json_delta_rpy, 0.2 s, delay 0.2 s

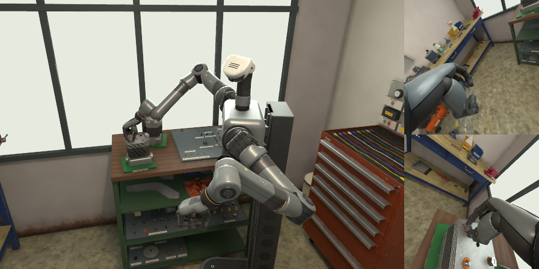R 641 -274 186, 0 -1 -100, 100 0 0, 0, tips 12 35 123, 24 56 124, 6 45 63, -14 42 56. L 220 509 285, 0 0 -100, -98 19 0, 10, tips 18 -28 107, 26 -65 109, 6 -44 75, -13 -40 67. Camera 154 1247 957, 5 -90 -43, -100 -6 2

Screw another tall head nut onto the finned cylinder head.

{"right": {"position": {"x": -1.0, "y": -0.6, "z": -0.2}, "rotation": {"roll": 0.0, "pitch": 0.1, "yaw": -6.9}, "thumb": {"thumb_x": 1.0, "thumb_y": 0.2, "thumb_z": 0.0}, "index": {"index_x": -0.1, "index_y": -0.9, "index_z": -0.3}}}
